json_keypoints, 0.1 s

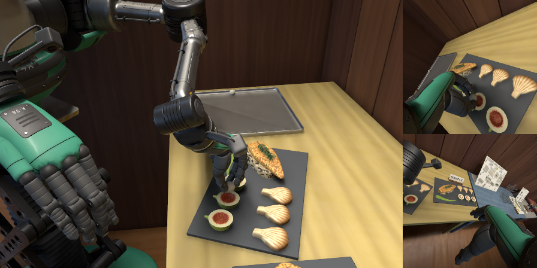R 466 -183 226, 0 0 -100, 100 0 0, 96, tips 15 -12 123, 21 106 124, 4 106 125, -13 107 122, -28 104 102. L 526 115 69, 0 1 -100, -19 -98 -1, 11, tips 15 -33 124, 24 -60 125, 7 -58 125, -10 -43 56, -22 -42 51. Base. Camera 773 -359 504, -47 72 -51, 85 52 -4
{"right": {"points": [465.7, -182.8, 346.0, 407.5, -182.7, 226.0, 523.5, -182.9, 225.9], "thumb": [15.0, -12.0, 123.1], "index": [21.1, 105.6, 124.2], "middle": [4.0, 106.3, 125.3], "ring": [-12.5, 106.7, 121.6], "little": [-28.1, 104.3, 102.2]}, "left": {"points": [526.4, 113.8, 188.5, 523.4, 99.3, 68.4, 529.5, 130.1, 68.6], "thumb": [14.9, -32.8, 123.7], "index": [23.6, -60.1, 125.3], "middle": [6.6, -58.5, 124.6], "ring": [-10.1, -43.2, 55.7], "little": [-22.1, -41.7, 50.6]}, "base": [0.0, 0.0, 0.000]}

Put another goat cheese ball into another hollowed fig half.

{"right": {"points": [465.5, -182.6, 346.0, 407.5, -182.6, 226.0, 523.5, -182.7, 226.0]}, "left": {"points": [526.8, 112.7, 182.1, 524.9, 103.9, 62.1, 528.8, 123.5, 62.2], "thumb": [16.6, -43.3, 120.8], "index": [22.5, -54.1, 123.4], "middle": [6.4, -54.8, 122.9], "ring": [-10.2, -43.4, 55.6], "little": [-21.7, -41.7, 50.5]}}
